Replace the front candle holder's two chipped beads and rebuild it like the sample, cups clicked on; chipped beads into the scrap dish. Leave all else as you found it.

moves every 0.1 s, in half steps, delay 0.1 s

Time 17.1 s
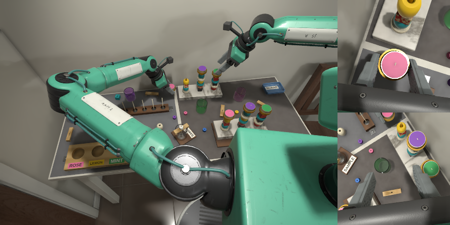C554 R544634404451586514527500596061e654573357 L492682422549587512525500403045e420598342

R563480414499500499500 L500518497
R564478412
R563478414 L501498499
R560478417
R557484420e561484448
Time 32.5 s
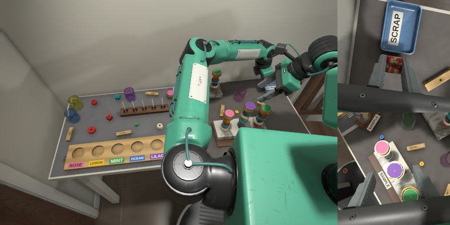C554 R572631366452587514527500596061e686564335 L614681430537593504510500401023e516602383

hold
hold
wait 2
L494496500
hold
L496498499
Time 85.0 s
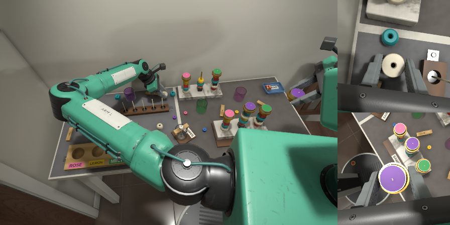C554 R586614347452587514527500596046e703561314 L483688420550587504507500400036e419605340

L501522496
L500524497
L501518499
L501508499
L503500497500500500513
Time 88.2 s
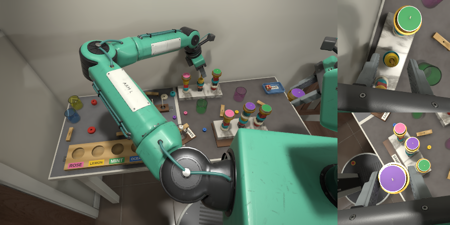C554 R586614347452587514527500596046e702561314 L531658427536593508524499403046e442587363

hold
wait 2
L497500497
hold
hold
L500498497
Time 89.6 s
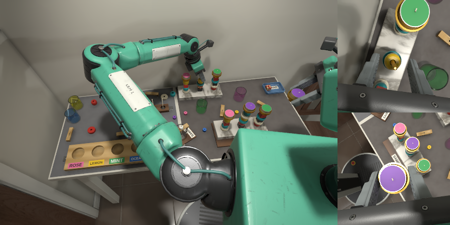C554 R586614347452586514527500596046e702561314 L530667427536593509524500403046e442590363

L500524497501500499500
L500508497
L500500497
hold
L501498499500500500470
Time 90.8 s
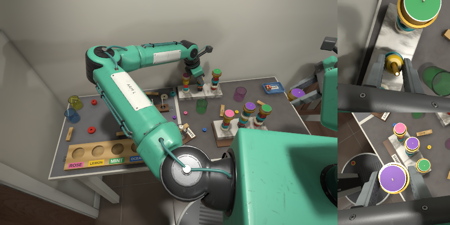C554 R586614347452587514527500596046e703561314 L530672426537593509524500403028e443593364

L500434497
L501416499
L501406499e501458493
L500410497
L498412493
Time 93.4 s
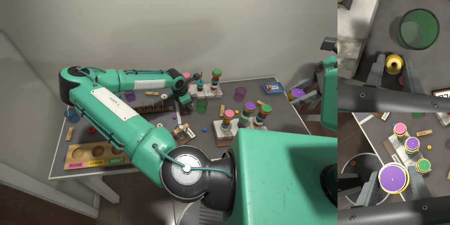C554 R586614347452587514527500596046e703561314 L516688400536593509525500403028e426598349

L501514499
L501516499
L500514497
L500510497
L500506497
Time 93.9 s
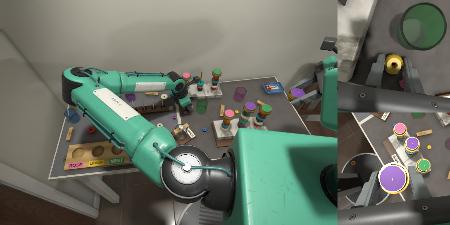C554 R586614347452587514527500596046e703561314 L516693400536593509525500403028e426599350

L501502499500500500513
hold
hold
hold
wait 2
L500482497
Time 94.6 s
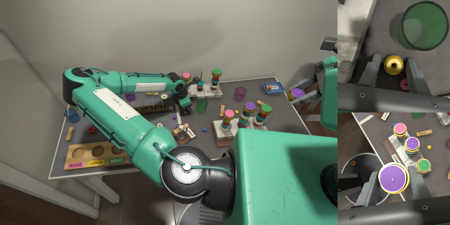C554 R586614347452587514527500596046e703561314 L516693400536593509525500403041e427600350

L500462497
L501438499e490474488
L501418499e491468486
L503412503e492472488
L508412510e500472494
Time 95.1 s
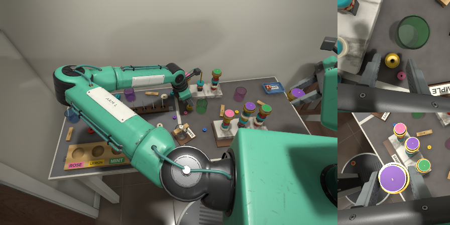C554 R586614346452587514527500596046e703561314 L516678400536593509525500403041e424595347

L514418521500504503500
L523424534499506504513
L534432555499510507500
L541444570499516510500
L546458574498518511500e578472569
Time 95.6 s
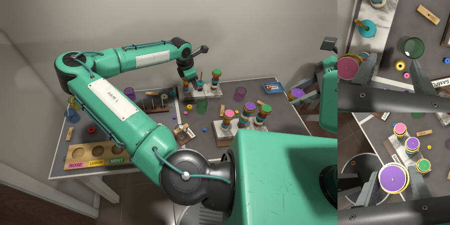C554 R586614346452587514527500596046e702562314 L521658411533594507518500402054e429587351

L544472570498516511500e584474566
L533498552500510508500e564492548
L520520534502506504500
L509524517501502501500
L502520504
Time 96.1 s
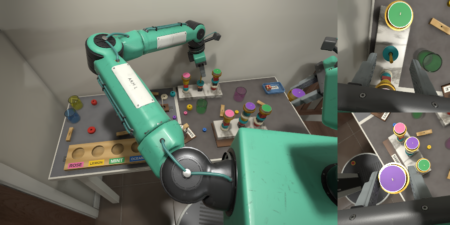C554 R587614347452586514527500596046e702561314 L530656426526597501507500400054e446584365

L499510499
hold
hold
L500510497
L500524497
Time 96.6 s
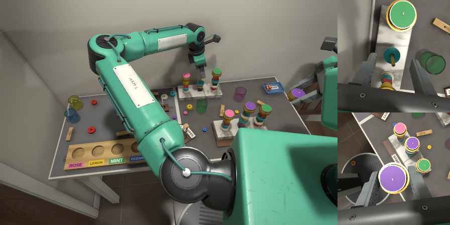C554 R586614346452586514527500596046e703561314 L530659426526597502508500400054e447585366

L501546499
L501560499
L501556499
L501542499e510518509
L500528497501502501500e512506508
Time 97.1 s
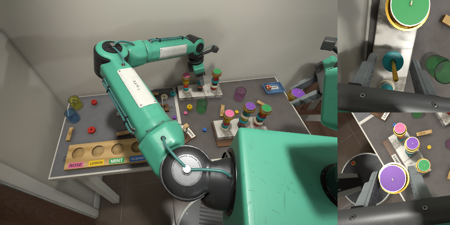C554 R586614347452587514527500596046e703561314 L531673427526597502508500400054e448591368

L500518497e510506507
L500508497500500500500
hold
hold
L500496497500500500470
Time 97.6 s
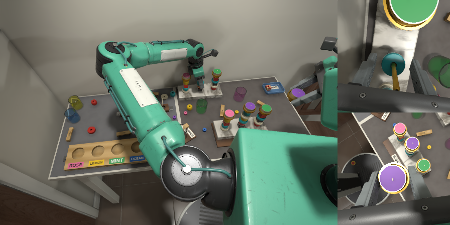C554 R586614347452586514527500596046e702561314 L531676426526597502507500400054e449592369

hold
L501498499
hold
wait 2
L500482497
L500460497
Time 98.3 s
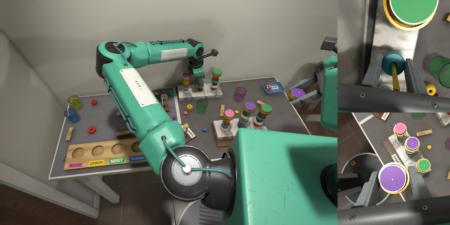C554 R586614347452586514527500596046e703561314 L531676426526597502507500400035e450592369

L500436497
L501418499
L500412497e497464492
L500412497e500460492
L498426496
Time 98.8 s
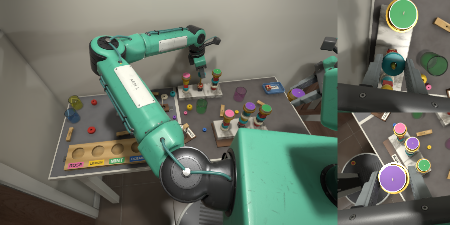C554 R586614347452586514527500596046e703561314 L531658426526597502507500400035e448585366

L498444490
L493482475
L485522457
L480550441
L477564427e462520476
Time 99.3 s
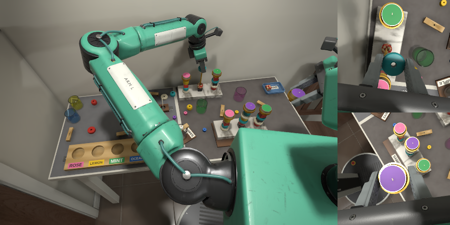C554 R587614347452586514527500596046e703561314 L529650421525597502507500400035e444581363

L475570423e463522475
L477568422e462528473
L477562419e463526472
L475552415e462520468
L474528416e463512463
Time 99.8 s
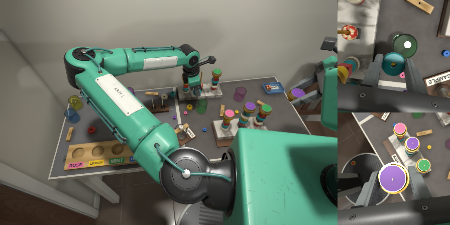C554 R586614347452586514527500596046e703561314 L523668400525597502507500400035e432588354

L477512422
L483526447
L493550475
L498562490
L501558499
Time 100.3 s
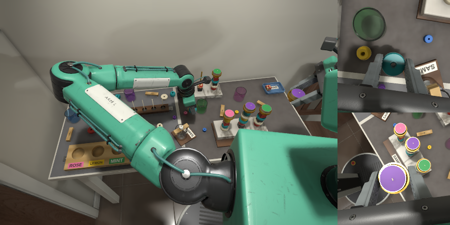C554 R586614346452587514527500596046e703561314 L518678384525597502507500400035e425592347

L501542499e503532508
L500524497
hold
L501500499
L501498499
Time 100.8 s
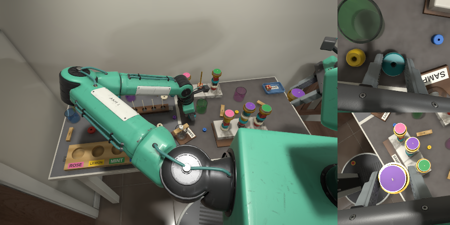C554 R586614346452587514527500596046e703561314 L517689384525597502507500400035e426598349

hold
hold
L500506500
L499512501
L499516501
L499516501
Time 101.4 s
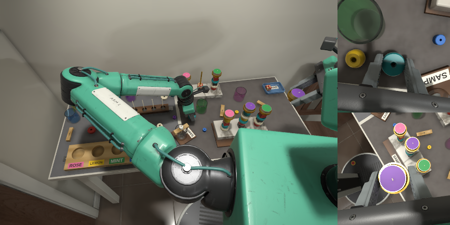C554 R586614346452587514527500596046e703561314 L517690384525597502507500400035e426599349

L499516499
L500512497
L501506499
L501500499500500500514
hold
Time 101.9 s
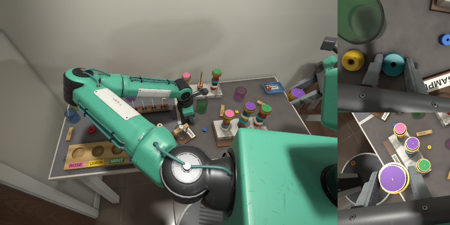C554 R586614346452587514527500596046e703561314 L517694385525597502507500400035e427600350

hold
hold
hold
hold
L501480499
L501460499
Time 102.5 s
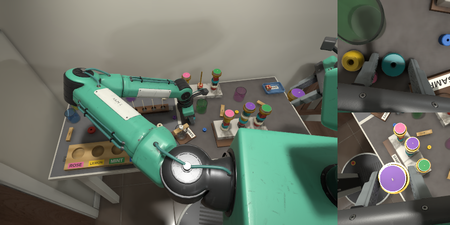C554 R586614347452587514527500596046e703561314 L517694385525597502507500400049e427601350

L501438501
L503424503500502500500
L504434504500520497500e495474493
L506456505498540496497
L505470507498550496500
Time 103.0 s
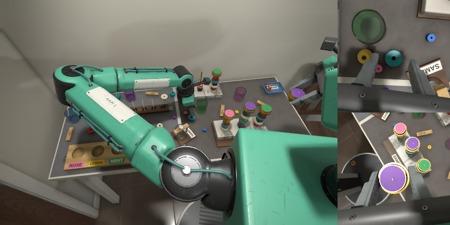C554 R586614346452586514527500596046e703561314 L518678386527596499496500400049e425595347

L506474508498556496500
L506476508498558496500
L506476508498560496500
L505476510498560496500e527490527
L505476510498558496500
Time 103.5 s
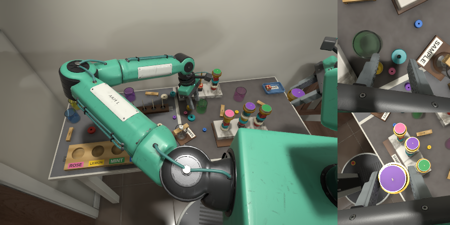C554 R586614347452587514527500596046e703561314 L519671389526595482444500417046e428594351

L505476510497558497500
L503476511496558499500
L503476511496558499500
L503476511496560499500
L502476513497558497500e538488529
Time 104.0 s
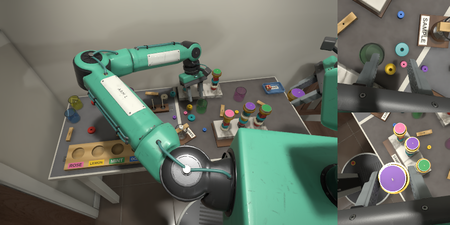C554 R586614347452587514527500596046e702561314 L520665392514593467409499459046e436593359

L502476513497558497500
L501476511496558502500
L499476513496558502500
L501474514496558502500
L499476516496560502500e546484526
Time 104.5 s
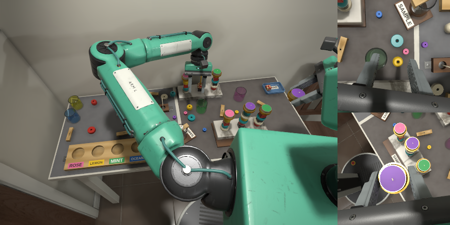C554 R586614347452587514527500596046e702561314 L520658396494592461401500515046e447590367

L499476516496560502500
L499476516494558503500
L501476517496558504500
L502476518497558503500e536480514
L501474520497560503500e540458510
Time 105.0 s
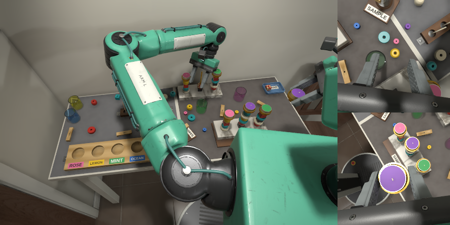C554 R586614347452587514527500596046e703561314 L520652402471590467425500566046e457586372

L499474518499558504500e537458507
L501476520500558506500e529468504
L501482520499560504500e533460503
L502486521499560504500e527464500
L502488521497558506500e518480501
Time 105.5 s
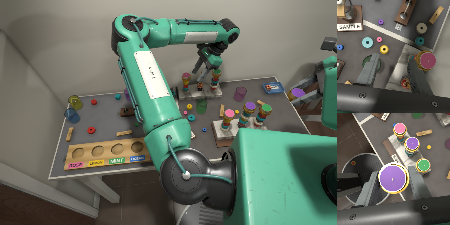C554 R587614347452586514527500596046e703561314 L521646408454588487472499596046e466575373

L504492520497558506500e513490501
L505494521500558506500e506492500
L507500522502558504500e499496499
L507504522502558504500e494498497
L507510522502558504500
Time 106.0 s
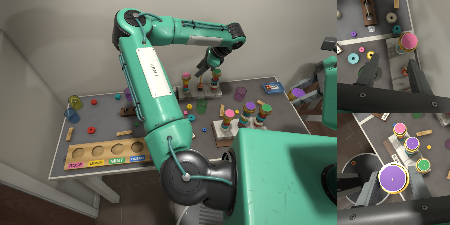C554 R587614346452586514527500596046e703561314 L522646414450585515528500596046e468571373

L507512522502558504500e483516498
L508514518503550503500
L508514515503542503500
L508516515503546503500
L511520518504552501500
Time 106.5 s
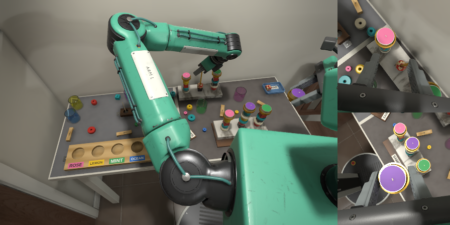C554 R587614347452586514527500596046e703561314 L525650420460583539570500571046e463574372

L511520521504556501500
L512522519504558501500e470510489
L512522516504558501500e467508486
L512518516504554501500
L509516511503542500500
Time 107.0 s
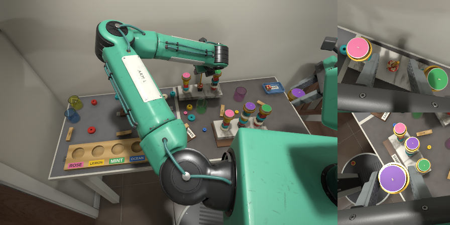C554 R587614347452586514527500596046e703561314 L528656426486581557597500524046e455576369

L506508505503526500500
L504502501501512501500
L501500499
hold
hold
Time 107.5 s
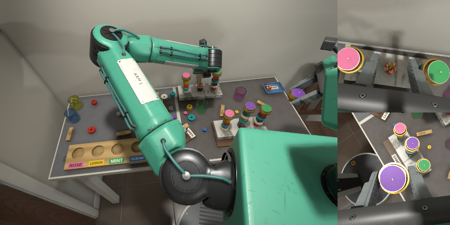C554 R587614347452586514527500596046e703561314 L529658428495580560600501507046e451578367

L500514497
L500532497
L500558500
L501576499
L501574499
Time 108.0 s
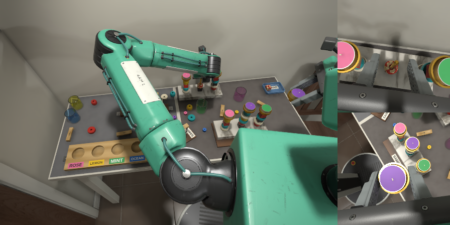C554 R587614346452586514527500596046e703561314 L529668428495580560600501507046e452583368

L500562497e510532512
L500542497e510522509
L500522497e506514505
L500510497e504510504
Le501502501
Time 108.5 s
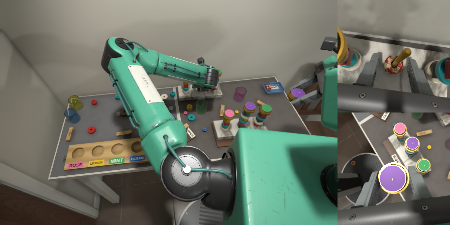C554 R587614346452586514527500596046e702561314 L529681428495580560600501507046e455591372

hold
L500498497500500500470
hold
hold
hold
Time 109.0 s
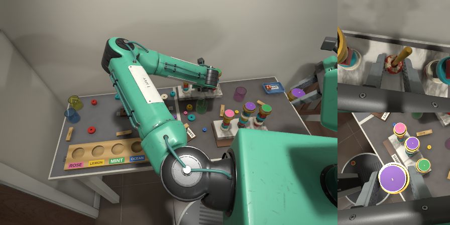C554 R587614347452586514527500596046e702561314 L529681428495580560600500507029e455591372

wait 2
L499480499
L499458499
L501434499
L501418499
L500408497e488450484
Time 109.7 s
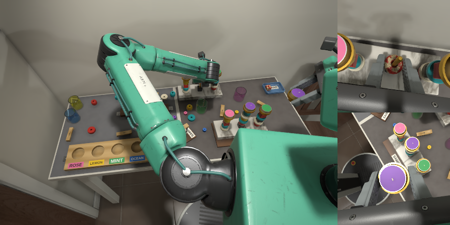C554 R586614347452586514527500596046e702561314 L529671428495580560600500507029e453587370

L500408497e489450482
L501408499e492452482
L504410498500500500500e496456483
L517412499
L537422498
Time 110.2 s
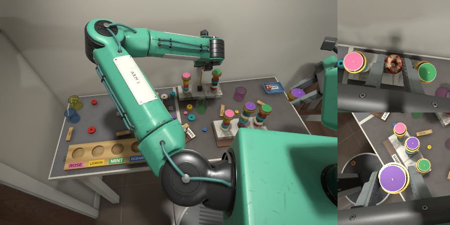C554 R586614347452586514527500596046e703561314 L530645428496580560600500507029e450573365

L565452500
L589480500
L602510498500498500500e598496544
L602528498e602506542
L600534497e601516538
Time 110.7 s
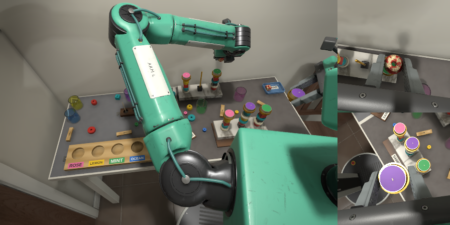C554 R587614347452587514527500596046e702561314 L552639428495580560600501508029e466567371

L599534496501500499500e599522534
L600536497e603528529
L600536497e602530522
L599536498e601534517
L599534498501500499500e601536511
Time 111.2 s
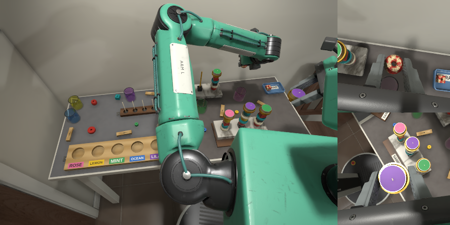C554 R587614347452586514527500596046e702561314 L580650428495580560600500509029e495573379

L599534498501498499500e602538504
L599534498e605542498
L598534497
L598534497
L596534499
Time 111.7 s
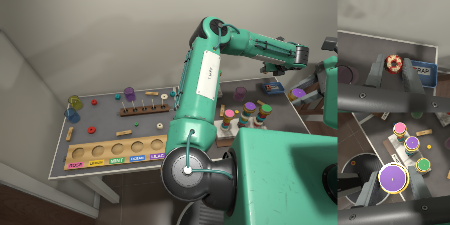C554 R587614346452586514527500596046e702561314 L609660429494580560600500510029e523583380

L595538500
L585552499e599560466
L566564498501498499500
L542566498
L520560499e529574483
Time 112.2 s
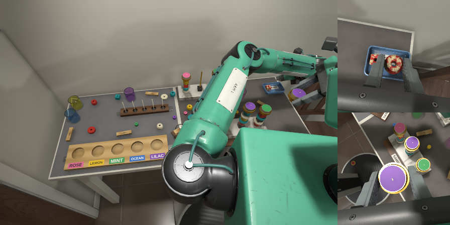C554 R587614346452586514527500596046e702561314 L632675429493580559599500511029e549599372

L504542501
L497526500
hold
hold
L499498499
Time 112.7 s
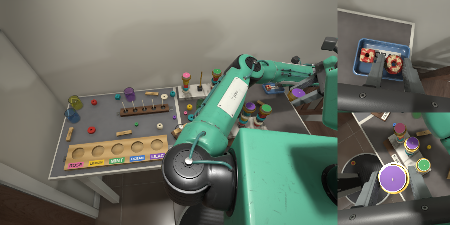C554 R587614346452586514527500596046e702561314 L634684429494580560599500511029e553610370

hold
L497500497
L496506496
L497514494
L498522496
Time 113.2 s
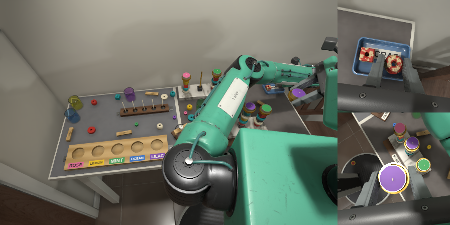C554 R587614346452586514527500596046e702561314 L634685429494580560599500511029e553610370

L497526497
L497522497
L499516499
hold
L497500497500502500510
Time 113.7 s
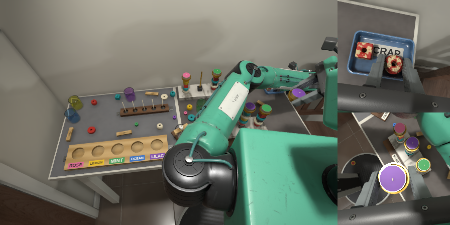C554 R587614346452586514527500596046e702561314 L634692429493580560599500511029e554615368

L497498497500502500506
hold
hold
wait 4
L496496499
hold
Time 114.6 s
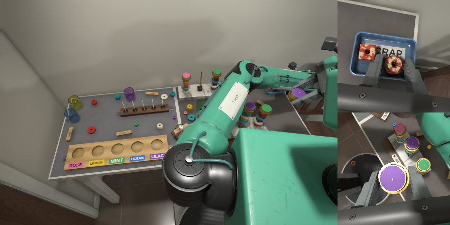C554 R587614346452586514527500596046e702561314 L634692429494580560599500510035e554615369

L496496499
hold
hold
L497480497
L497460497
L493436499
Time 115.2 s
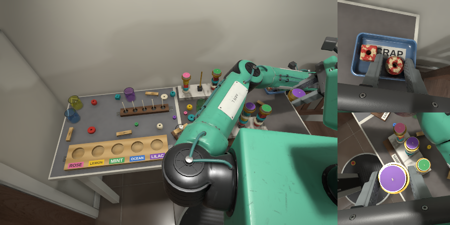C554 R587614347452586514527500596046e702561314 L634690429494580560599500510035e553614369

L487420496e484450515
Re501502501 L473414497e470440518
L457416496500498500512e452440523
L435428497e436444528
L415438495500498500500
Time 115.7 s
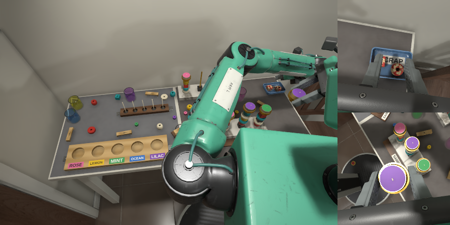C554 R587614346452586514527500596046e702561314 L628670428494580560599500511045e545599375

L402450494
L398462493499498501500
L395466493e406466517
L394468495500496500500e404464510
L394470495e404468504
